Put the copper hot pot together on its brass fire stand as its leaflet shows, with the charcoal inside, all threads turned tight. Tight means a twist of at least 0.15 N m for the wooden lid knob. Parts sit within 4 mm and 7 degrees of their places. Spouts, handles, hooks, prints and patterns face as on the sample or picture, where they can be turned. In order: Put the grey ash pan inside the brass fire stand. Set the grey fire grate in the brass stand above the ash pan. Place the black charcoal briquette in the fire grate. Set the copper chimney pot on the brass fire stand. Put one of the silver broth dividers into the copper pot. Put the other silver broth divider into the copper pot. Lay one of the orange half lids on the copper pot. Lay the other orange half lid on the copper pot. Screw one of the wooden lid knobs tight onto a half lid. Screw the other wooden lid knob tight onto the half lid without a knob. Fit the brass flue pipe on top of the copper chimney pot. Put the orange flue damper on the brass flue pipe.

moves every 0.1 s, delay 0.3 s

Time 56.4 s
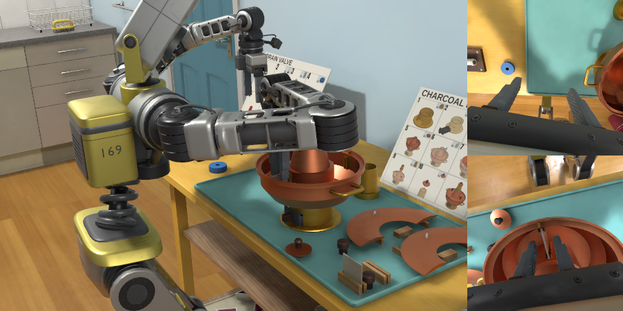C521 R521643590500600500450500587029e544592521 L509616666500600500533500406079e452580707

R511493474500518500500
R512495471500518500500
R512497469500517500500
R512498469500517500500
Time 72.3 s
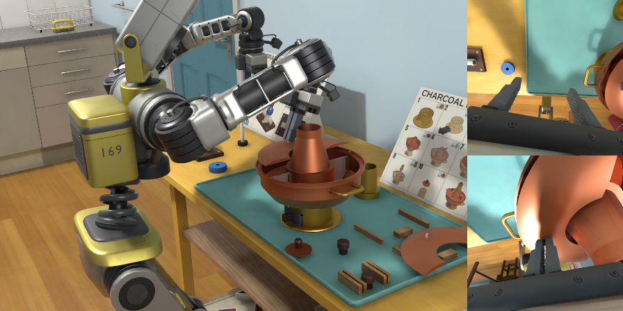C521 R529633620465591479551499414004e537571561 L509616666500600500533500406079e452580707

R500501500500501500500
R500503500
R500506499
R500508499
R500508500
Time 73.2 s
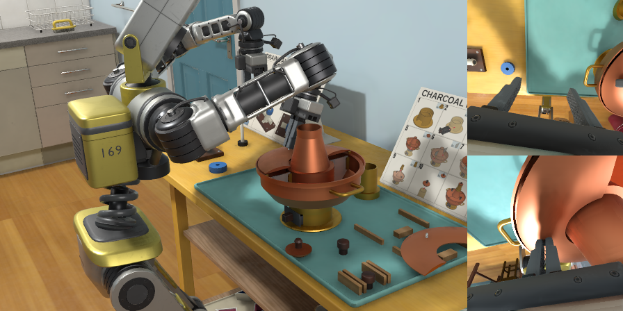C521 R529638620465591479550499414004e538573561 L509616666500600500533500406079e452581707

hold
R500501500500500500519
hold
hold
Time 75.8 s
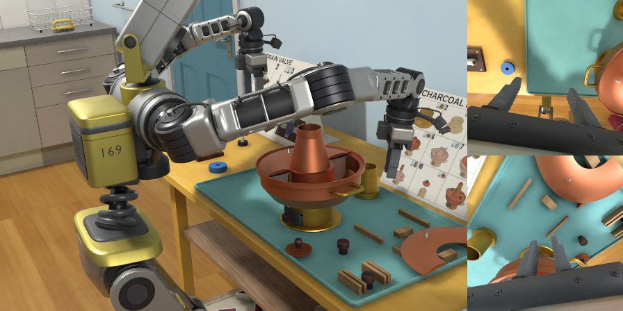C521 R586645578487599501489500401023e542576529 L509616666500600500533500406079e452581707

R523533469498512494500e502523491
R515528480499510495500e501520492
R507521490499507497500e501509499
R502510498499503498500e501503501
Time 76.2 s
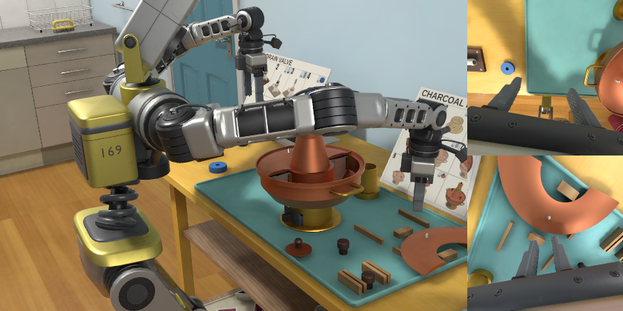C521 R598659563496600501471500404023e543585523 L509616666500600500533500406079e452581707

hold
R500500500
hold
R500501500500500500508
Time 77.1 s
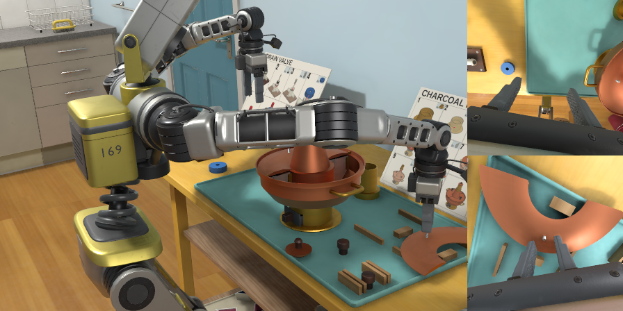C521 R601668559500600500463500407031e544591521 L509616666500600500533500406079e452580707

hold
hold
R500500500500500500469
hold
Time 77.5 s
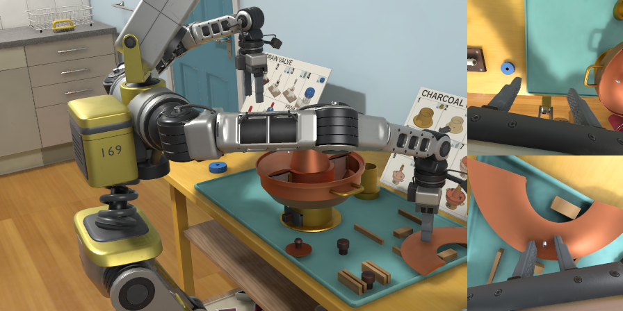C521 R601673559500600500463500407031e544594522 L509616666500600500533500406079e452580707

hold
hold
hold
hold
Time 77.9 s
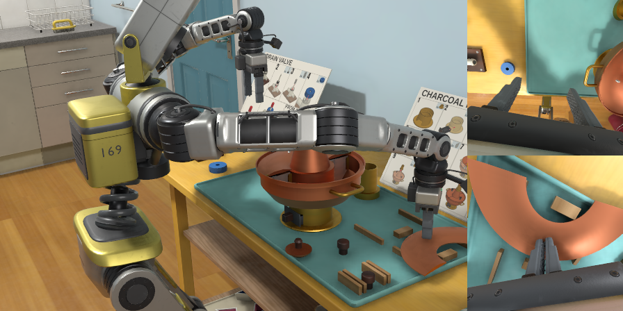C521 R601673559500600500463500407004e544594522 L509616666500600500533500406079e452580707

R500494500500499500500
R500488500500497500500
R499483500500492500500
R497482501500486500500
R495481502500483500500
R493480502500482500500
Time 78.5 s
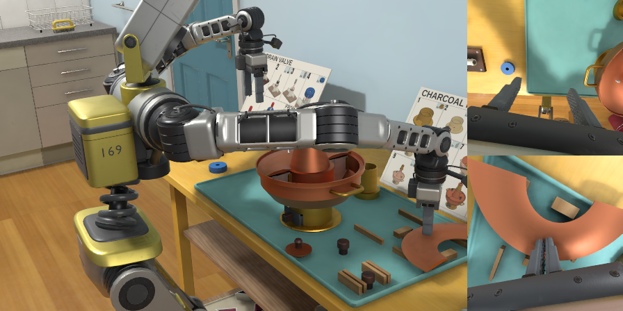C521 R601670559500600500466500406004e544593522 L509616666500600500533500406079e452580707

R492480502500482500500
R491480503500482500500
R490480503500482500500
R490480503500481500500
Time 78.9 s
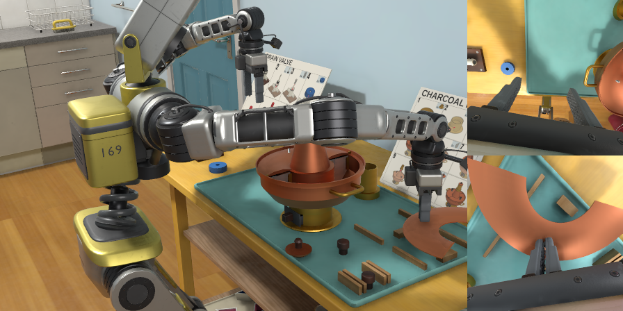C521 R599661560500600500491500400004e543589519 L509616666500600500533500406079e452580707

R490480502500481500500
R490479502500482500500
R490479503500482500500e496488496
R490480503500482500500
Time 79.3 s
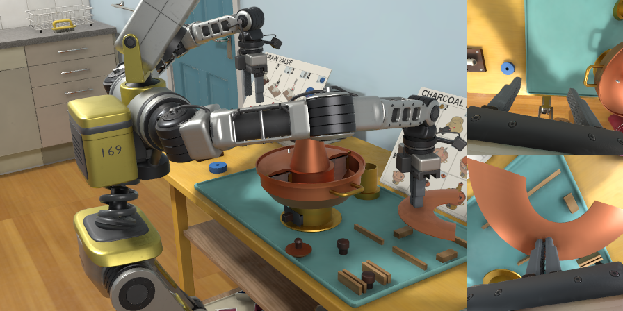C521 R595653561501600500520500402004e541585515 L509616666500600500533500406079e452580707

R489480503499482500500
R489480502499482500500
R489479502500482500500
R489480502500482501500
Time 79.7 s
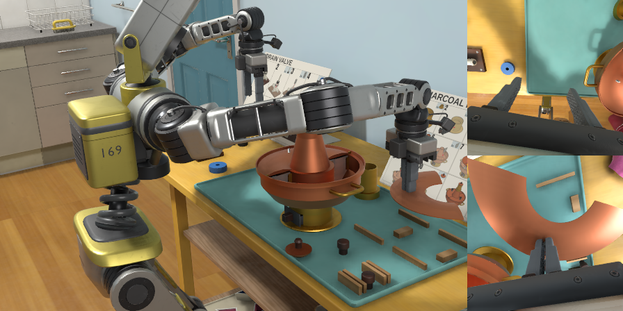C521 R590644562501600500546500411004e539580512 L509616666500600500533500406079e452581707

R489480503500482501500
R488480503500482500500
R488479502500482500500
R488479502500482500500
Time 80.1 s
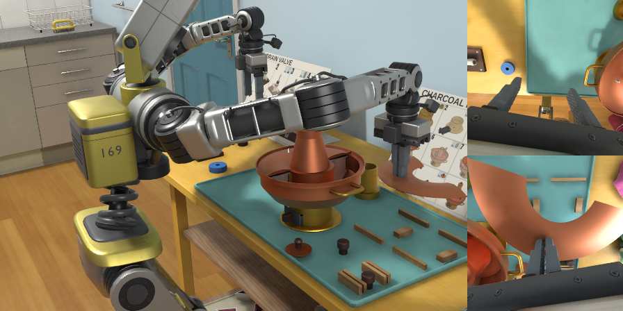C521 R585635563500600500569500428004e537577509 L509616666500600500533500406079e452581707

R488480502500482500500
R488480502500481500500
R487480502500482500500
R487480502500482500500
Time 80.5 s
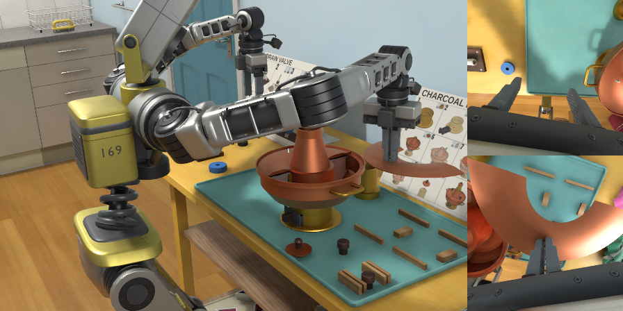C521 R580626563500600500586500449004e535575507 L509616666500600500533500406079e452581707

R487481502500482500500e495492497
R486483502500482501500e495493497
R486486502500482501500e496495497
R486489502500482500500
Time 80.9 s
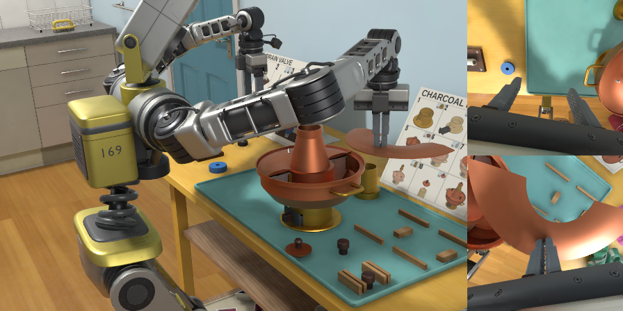C521 R574617564501600500597499476004e533573506 L509616666500600500533500406079e452581707

R485492503500482500500
R485495503500482500500
R485498504501481500500
R484502504500481500500
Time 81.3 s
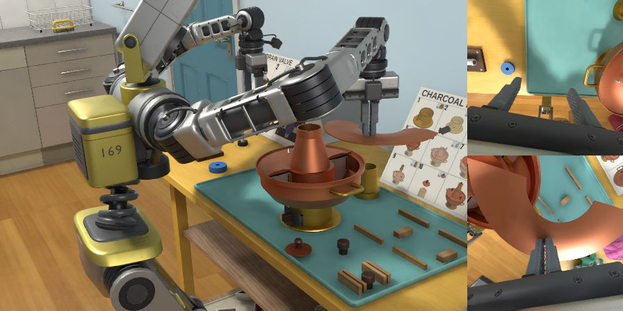C521 R568612565500600500600500503004e531570504 L509616666500600500533500406079e452580707

R483505504500482500500
R483508504500482501500
R483511505500482501500
R484514507500482500500
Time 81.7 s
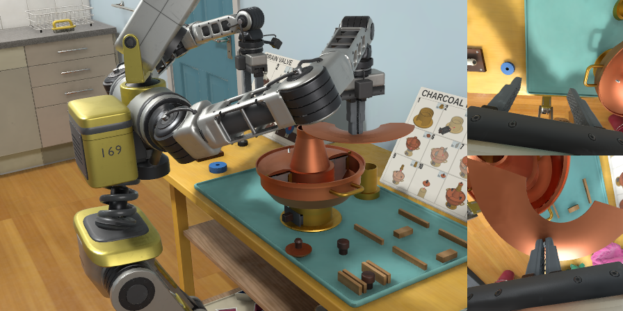C521 R561612566501600500595499532004e531571503 L509616666500600500533500406079e452581707

R486516510501482500500e501502500
R489519513500482500500
R493522518500482500500
R497525523500482500500
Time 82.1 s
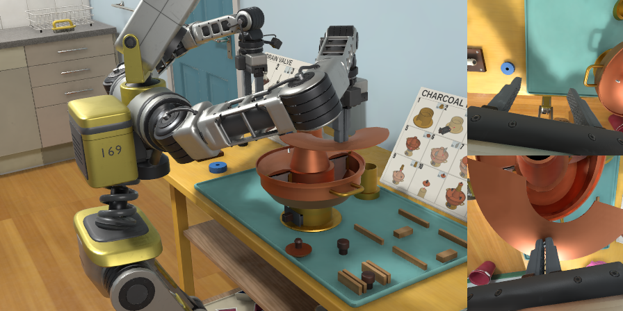C521 R554617569500600500582500557004e531573501 L509616666500600500533500406079e452581707

R501526523500482500500
R503524520501484500500
R502519513501488500500
R501513505500493500500
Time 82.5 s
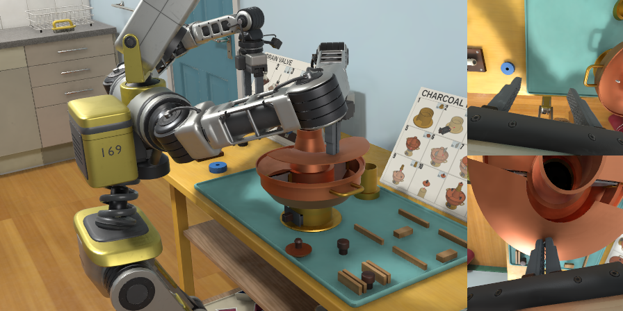C521 R551627577500600500563500577004e534575506 L509616666500600500533500406079e452580707

R500506501
hold
R500499500501500500500
hold
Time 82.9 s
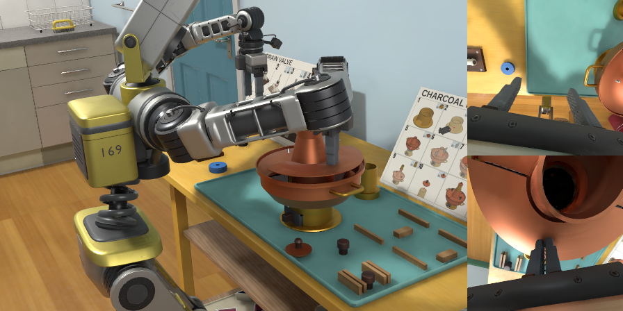C521 R551635582500600500550500586004e538577511 L509616666500600500533500406079e452580707

hold
R500502500
R500504499500501500500
R500506499
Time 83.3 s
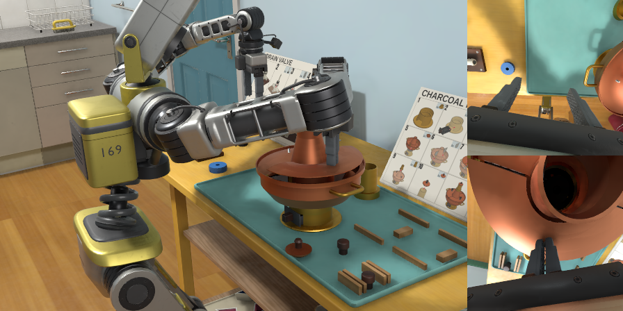C521 R551635582500600501550500586004e537578511 L509616666500600500533500406079e452580707

R499507500
R499507500
R500507500
R500505500
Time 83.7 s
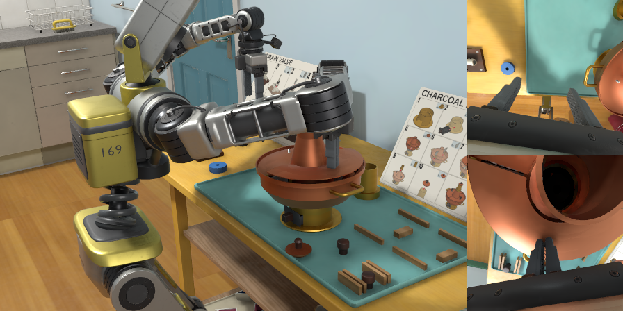C521 R552637582500600501551499586004e538578511 L509616666500600500533500406079e452580707

R500504500
hold
hold
hold
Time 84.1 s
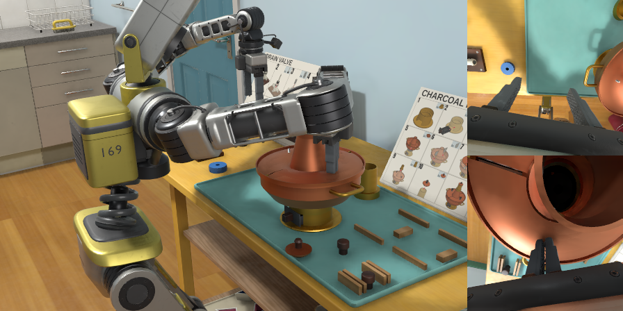C521 R551640582500600501551500586004e538580511 L509616666500600500533500406079e452580707

R500500500500500500519
hold
hold
hold
hold
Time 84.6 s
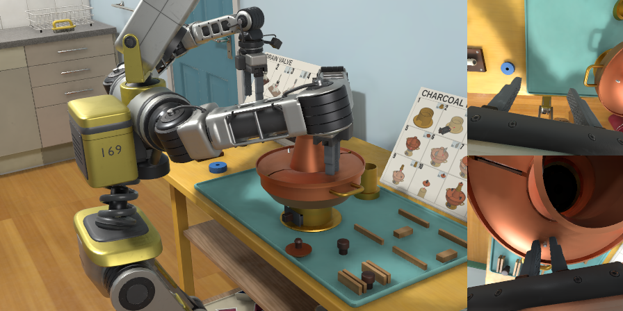C521 R551640582500600500551500586023e538580511 L509616666500600500533500406079e452580707

hold
R500493500500500500524e498494500
R500485499
R501482493500497500500
R503485485500493500500
R505494471500490500500
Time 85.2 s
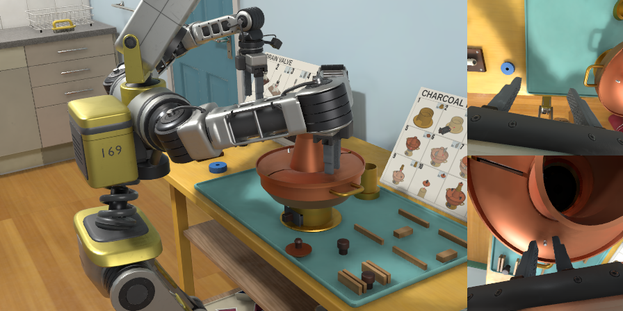C521 R551638582500600501551499586041e538579511 L509617666500600500533500406079e452581707

R506503459500489500500
R507511453500488500500
R506516452499488500500
R506521453499488500500e476517468
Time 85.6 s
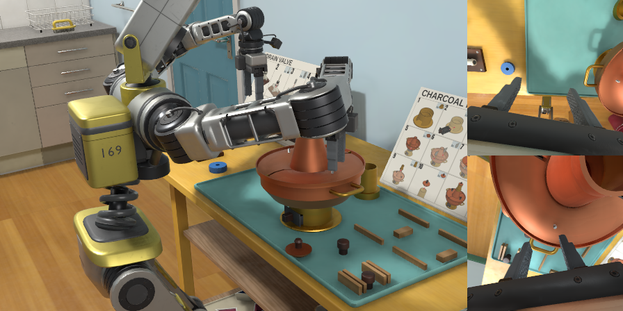C521 R553633572500600501541499591047e535579504 L509616666500600500533500406079e452581707

R506524455499488500500e476516472
R505526456500488500500
R504528456500489500500
R505529457500489500500
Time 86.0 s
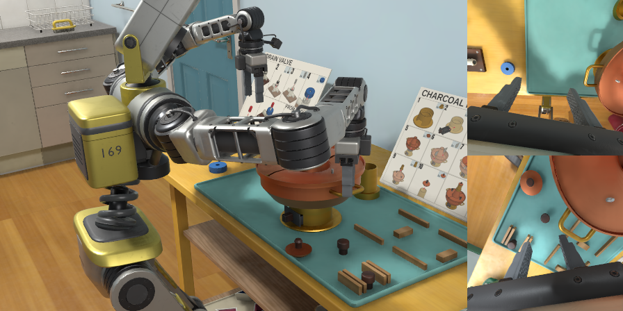C521 R557641552500600500524500597047e525587489 L509616666500600500533500406079e452581707

R505530459499488500500
R504531461499488500500
R504530466500489499500
R503525478500492499500
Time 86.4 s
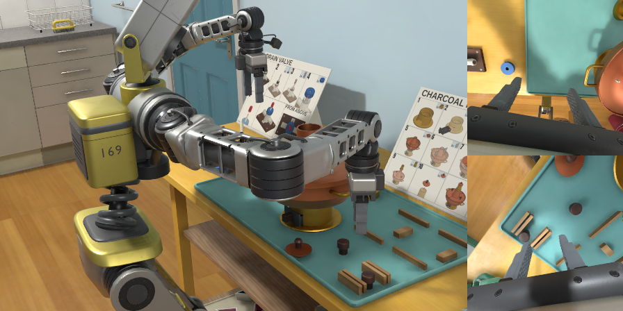C521 R559654533500600501507499600047e514595478 L509616666500600500533500406079e452581707

R501518491500496500500
R500509499499498500500
R500503501
hold
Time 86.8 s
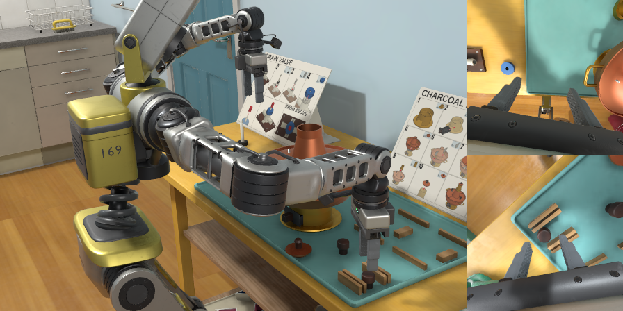C521 R561666520500600501492499600047e507599473 L509616666500600500533500406079e452581707

R500500500
R500501500
R500508500
R500516500
R500519500
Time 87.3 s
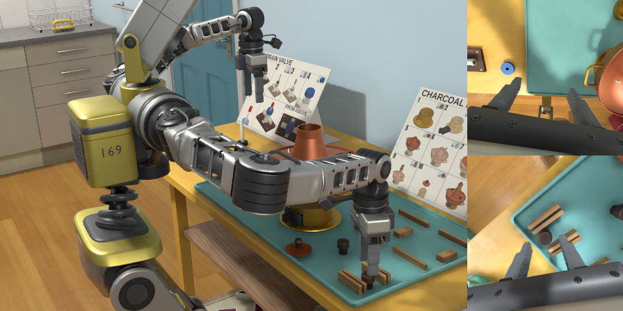C521 R561667520500600500491500600047e508599474 L509616666500600500533500406079e452581707

R500517500
R500510500
hold
hold
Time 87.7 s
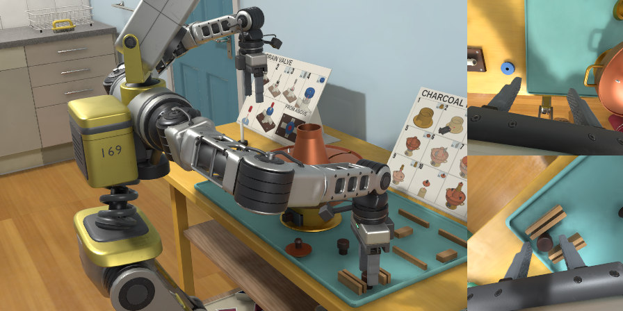C521 R561674520500600500491500600047e509599474 L509616666500600500533500406079e452581707

hold
R500500500500500500460
R500500500500500500460
R498499506502500500472
hold
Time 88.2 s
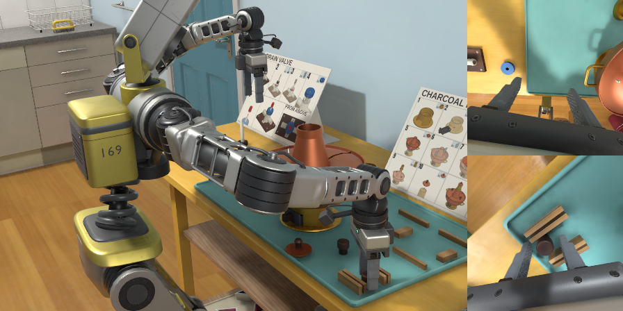C521 R561676520500600500491500600047e509599475 L509616666500600500533500406079e452581707

hold
hold
R499491504501499500500
R500481503500497500500
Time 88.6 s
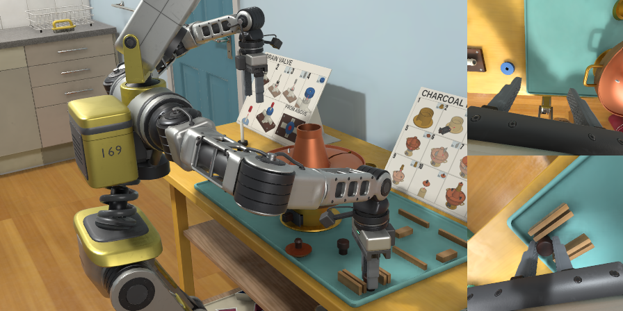C521 R561676519501600499492501600025e509599474 L509616666500600500533500406079e453581707

R498470514500491500500
R497465525500485500500
R496464535500482501500
R496464540500481501500
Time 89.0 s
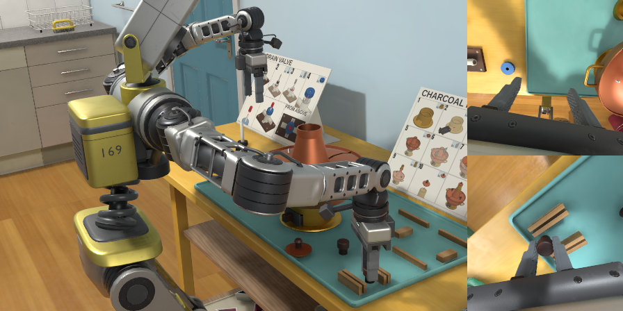C521 R561670520501600499488501599025e508599474 L509616666500600500533500406079e452581707

R496465542500481500500e523484517
R495466542500481500500e524480519
R495466543500481500500e525478523
R495468544500482500500
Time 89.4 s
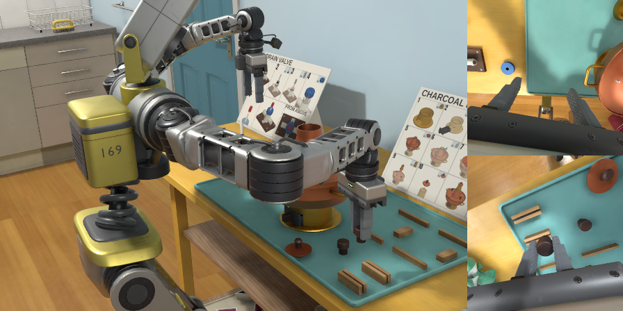C521 R559654536501600499461501592025e514596478 L509616666500600500533500406079e452581707

R495470545500482500500
R494472545500481500500
R494476545501481500500
R494481545501481500500
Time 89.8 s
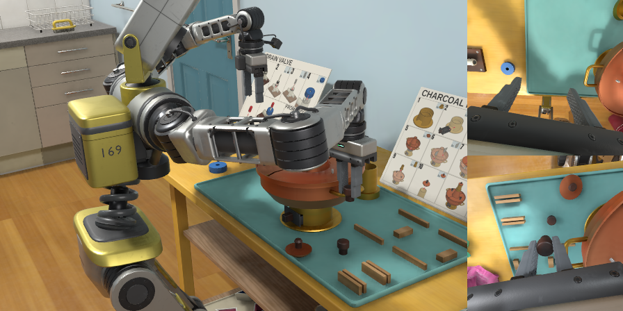C521 R556640555502600499437502578025e525587488 L509616666500600500533500406079e452581707

R495487541500482500500
R496493534500484500500e512489529
R497502520501489500500e507496517
R499509508501493500500e503501506
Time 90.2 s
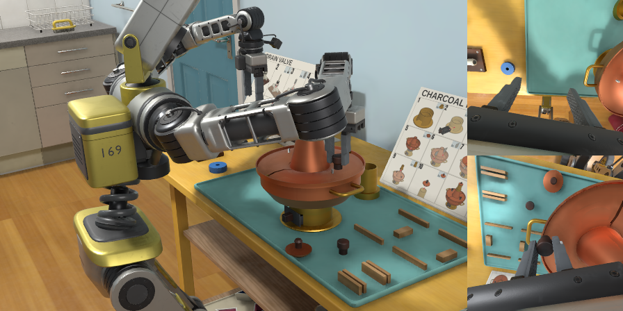C521 R553630574502600499417502556025e534579503 L509616666500600500533500406079e452580707

R500508502
R500503500
hold
hold
